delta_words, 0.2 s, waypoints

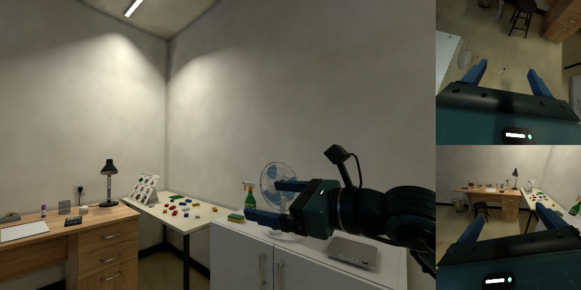R 100 98 389, -70 7 72, 67 -30 68, 110. L -584 284 77, -54 68 50, 67 0 74, 87. Base. Head -17 -2. Camera 1258, 0 -3 100, 100 0 0

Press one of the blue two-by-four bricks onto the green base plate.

R right 0 L right 0 tipaway 0
